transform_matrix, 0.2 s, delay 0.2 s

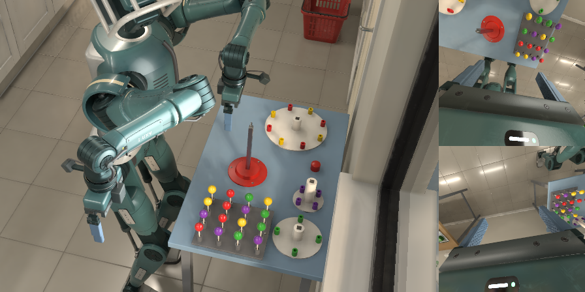R 163 -571 481, 0 0 -100, 0 100 0, 110. L 346 -65 389, 0 0 -100, 0 -100 0, 110. Base. Camera 579 -1319 1577, -15 68 -72, 97 23 2
right matrix: -1.000 0.000 0.000 0.163 0.000 1.000 0.000 -0.571 0.000 0.000 -1.000 0.481; gripper: 0.110
left matrix: 1.000 0.001 0.000 0.346 0.001 -1.000 -0.001 -0.065 0.000 0.001 -1.000 0.389; gripper: 0.110
base: 0.000 0.000 0.000

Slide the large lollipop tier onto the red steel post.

right matrix: -1.000 0.000 0.000 0.164 0.000 1.000 0.000 -0.571 0.000 0.000 -1.000 0.476
left matrix: 1.000 0.001 0.000 0.346 0.001 -1.000 0.000 -0.065 0.000 0.000 -1.000 0.385
